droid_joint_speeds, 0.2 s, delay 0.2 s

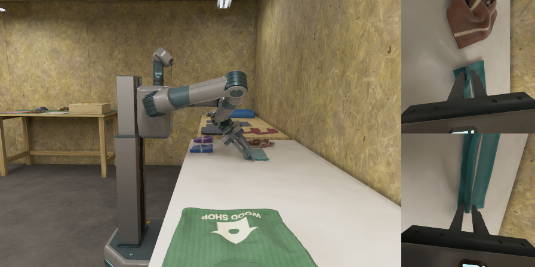R joints 108 22 -127 134 -138 78 38, 574 -109 833, 65 -3 -76, 76 -4 65, 22. L joints 90 34 -106 132 38 -86 13, 592 117 832, 65 -3 -76, 76 -3 65, 22. Torso joints 601. Base. Camera 344 -1704 1206, -2 99 -16, 100 3 0

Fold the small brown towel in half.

[0.11, 0.06, 0.13, 0.08, 0.38, -0.12, -0.12, 0.80, 0.08, 0.02, 0.11, 0.09, 0.40, -0.03, -0.02, 0.81, 0.000, 0.000, 0.000, 0.00]
